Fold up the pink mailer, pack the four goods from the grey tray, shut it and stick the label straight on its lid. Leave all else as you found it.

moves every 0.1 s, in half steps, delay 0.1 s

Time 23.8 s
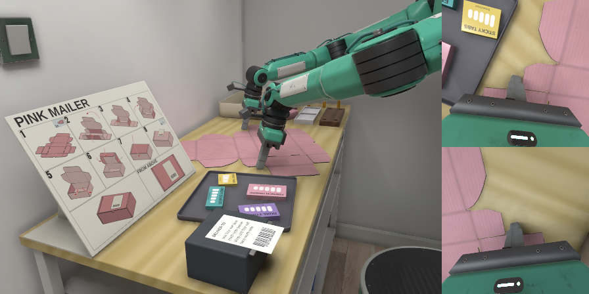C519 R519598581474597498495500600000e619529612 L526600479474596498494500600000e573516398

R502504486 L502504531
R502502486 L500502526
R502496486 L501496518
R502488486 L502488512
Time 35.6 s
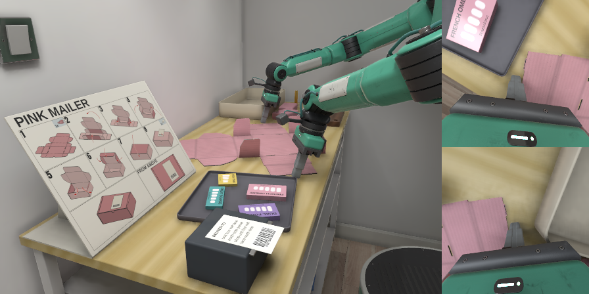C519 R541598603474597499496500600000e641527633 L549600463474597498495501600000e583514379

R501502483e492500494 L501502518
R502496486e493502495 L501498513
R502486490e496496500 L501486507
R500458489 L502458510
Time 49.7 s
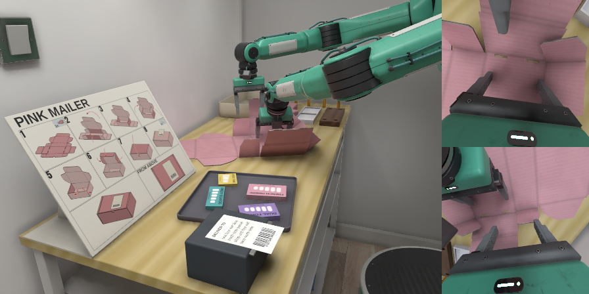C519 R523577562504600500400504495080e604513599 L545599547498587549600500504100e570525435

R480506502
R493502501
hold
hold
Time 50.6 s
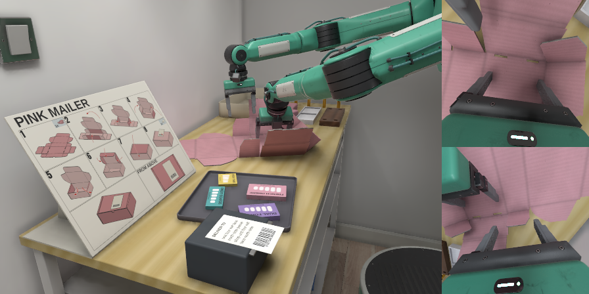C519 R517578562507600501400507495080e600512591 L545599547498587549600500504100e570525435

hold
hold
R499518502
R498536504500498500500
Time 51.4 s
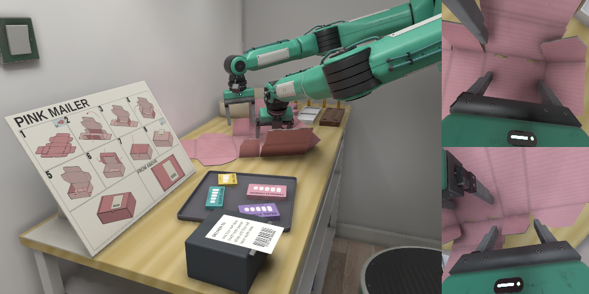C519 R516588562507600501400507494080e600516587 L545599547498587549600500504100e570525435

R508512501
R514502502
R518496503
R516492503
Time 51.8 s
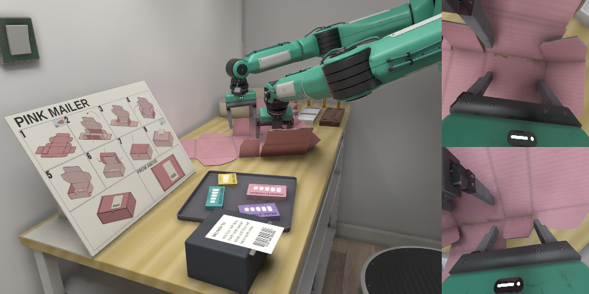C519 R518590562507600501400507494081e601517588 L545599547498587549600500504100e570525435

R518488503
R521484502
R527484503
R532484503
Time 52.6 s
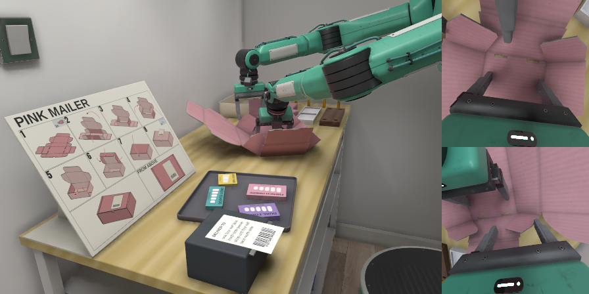C519 R527582563504600501400504494081e606515601 L545599547498587549600500504100e570525435

R549502497501514494500
R550508491501526494500e515504522
R546512489501532494500
R540516489501530494500
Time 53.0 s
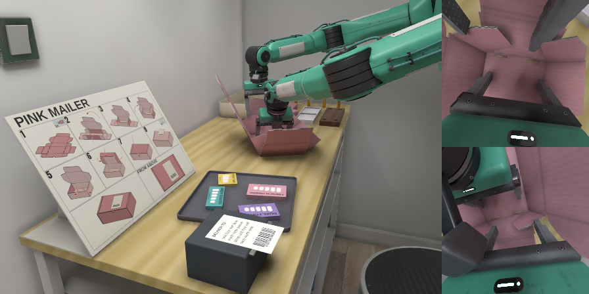C519 R536580562504600500400504507081e610515609 L545599547498587549600500504100e570525435

R532516492502522494500
R524514495501516494500
R514512497
hold
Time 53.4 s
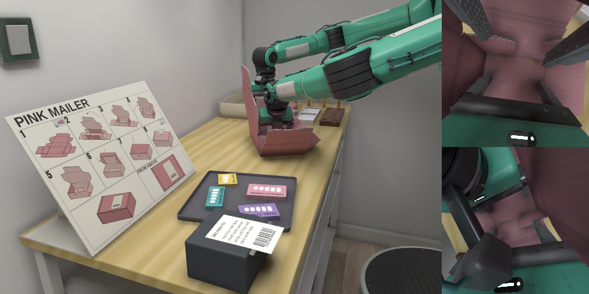C519 R541581560505600500402504522080e613516612 L545599547498587549600500504100e570525435

hold
hold
R506514502 L503516497
R508516501 L504498495496498500500
L505476483491498500500
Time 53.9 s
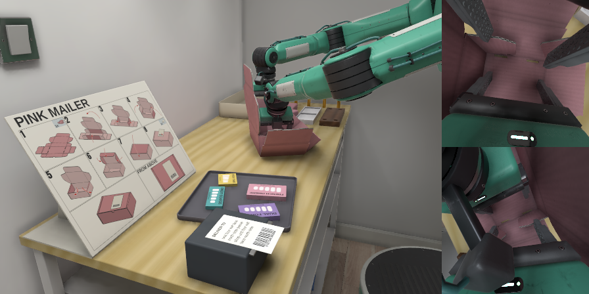C519 R541581560505600500403505522080e613516612 L545599547498588548600500504100e570525435

L509454465487498501500
L515440441480500500500e481440468
L525442428473500497500
L552456446469500495500
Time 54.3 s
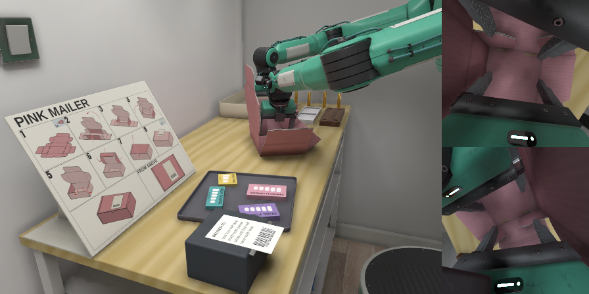C519 R541581560504600500402504522080e614516613 L546592540498592540600500505100e567518430

L583474475469500495500
L601488498470500494500
L607494509473502493500e498484560
L607500514473502493500e500486570
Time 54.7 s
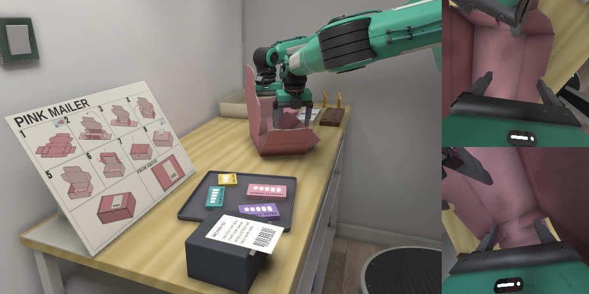C519 R542581560505600500402504522080e614516613 L561585533500598520600498506100e565509432

L603500519474500495500
L599504528480500496500
L590506539488500497500
L567508538
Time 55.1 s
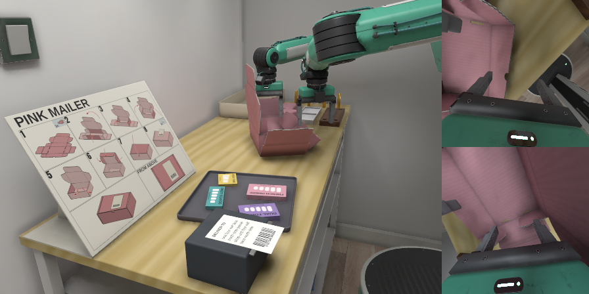C519 R542581560505600500402504522080e614517613 L583584538504600502600496506100e566508447

L542508529
L520504515
hold
hold
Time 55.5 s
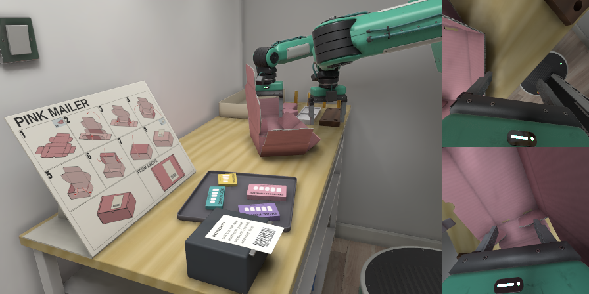C519 R542581560505600500402504522080e614517612 L593586544505600500600495506100e569510456

hold
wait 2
L498502499
hold
hold
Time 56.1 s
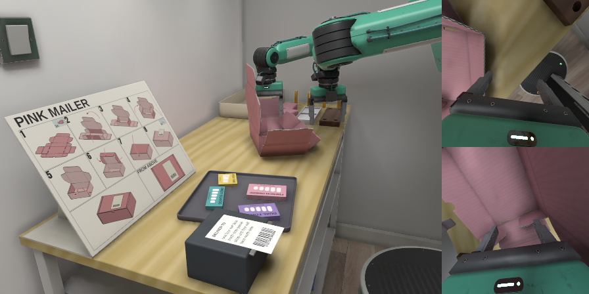C519 R542581560504600500402504522080e614517613 L593586544505600500600495506100e569510456

hold
L498518499
L494534498500502500500
L486524496e502506501
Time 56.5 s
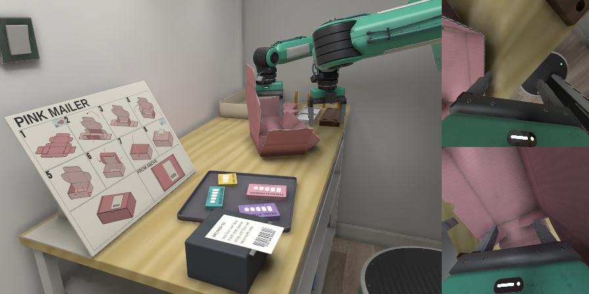C519 R542581560504600500402504522080e614517613 L593589544505600500600495506100e569511456

L479502498
L475484498
L470480498
L464480497
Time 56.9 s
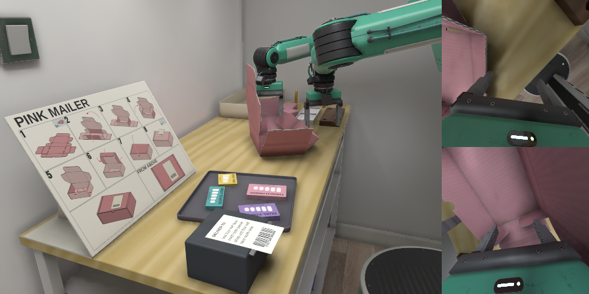C519 R542581560505600500402504522080e614516612 L589589544505600500600495505099e569511455

L462484497
L461488499
R504514502 L461492499
R505514504501492494500 L468496499
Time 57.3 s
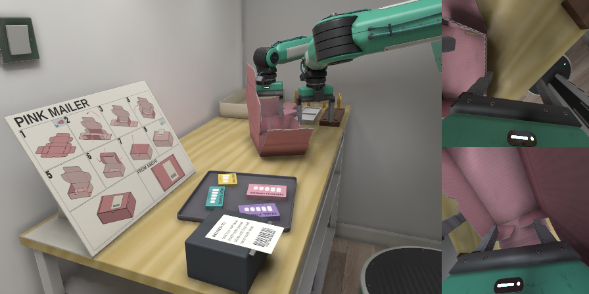C519 R542581560505600500402504522080e614516612 L581585544505600500600495505099e568508454

R505514509501482494500 L475500498
R506514511500474496500 L486502498
R505516513500470496500
R504516511501472498500
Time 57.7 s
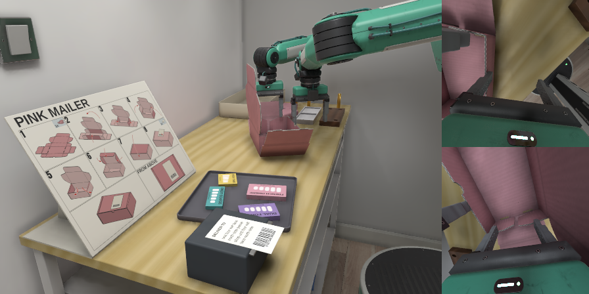C519 R542581562504600501400504508080e614516613 L577585543505600500600495505099e567508453

R505518509501478503500
R505520504502488505500
R506522502501494507500
R504520500
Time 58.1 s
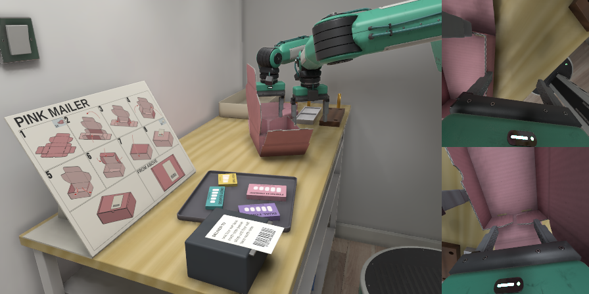C519 R542582563498600502400498495080e616516616 L577585543505600500600495505099e567508453

hold
hold
L503500484504492502460
L507496464505484504460
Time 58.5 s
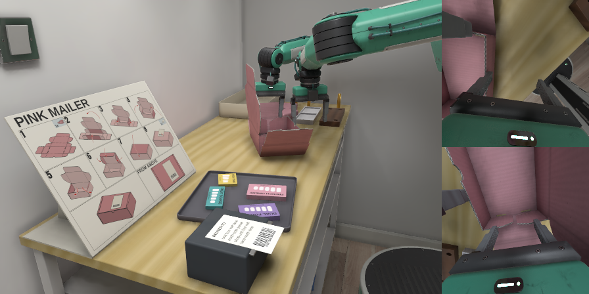C519 R542582563497600502400497494080e617516616 L577585543505600500600495506097e567508453

R506520501501500498500 L514490443508476508460e488488438
L518484429509470510460
L516484424509468510460
L512486422509466510474
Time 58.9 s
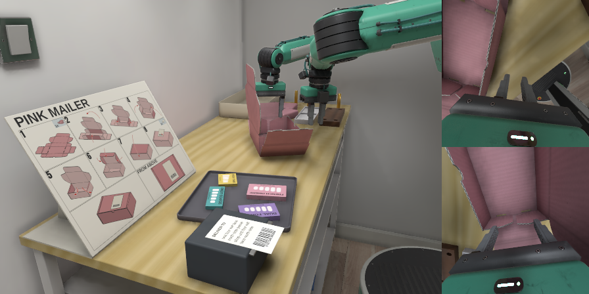C519 R542582563497600501400497494080e617516617 L580583531497600506597501524015e565506440

L506490422509466510500
L501490422508466512500
L495492421508466512500
L490494422509468510500e512496418
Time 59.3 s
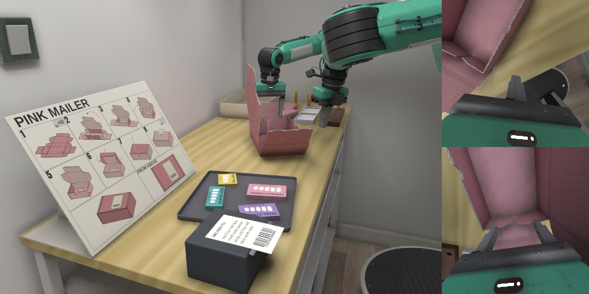C519 R542582563497600502400497494080e617516617 L581580514486598511587507548000e565505422

L487496420509468510500e515494415
L482496420510466513500
L482498420508466512500
L482498420509466510500
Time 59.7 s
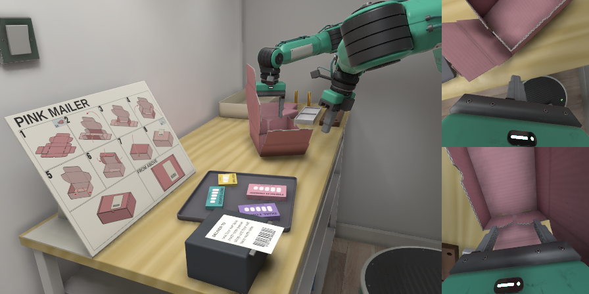C519 R542582563497600502400497494080e617516617 L577579497475596513572510569000e569505404

L482498420509466510500
L482496420508466512500e536502422
L476496429508468512500e534496432
L470498439510468513500
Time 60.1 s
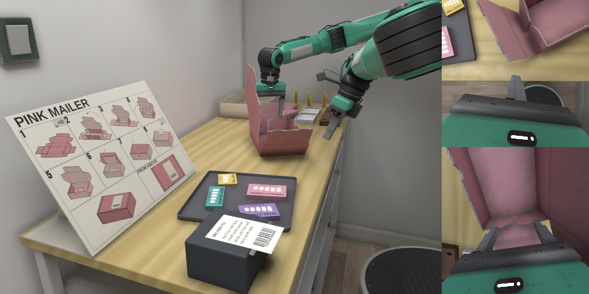C519 R542582563497600502400497494080e617516617 L573579480464593511552510585000e576506387

L460502452510466513500
L449502467509466510500
L435504483509466510500
L425506496508466512500e495512511
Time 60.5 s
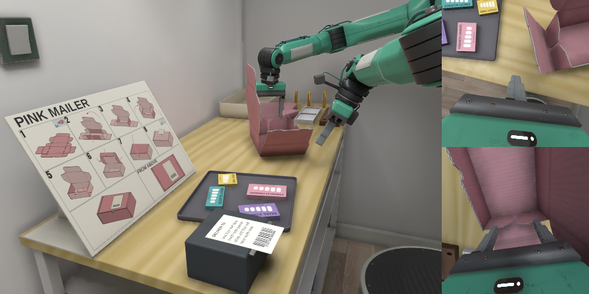C519 R542582563497600502400497494080e617516617 L563579470454588507529507596000e582508377

L420506504510466513500e488510523
L421506507510466513500e486512527
L427506508508470512500e486514527
L440502509507476509500
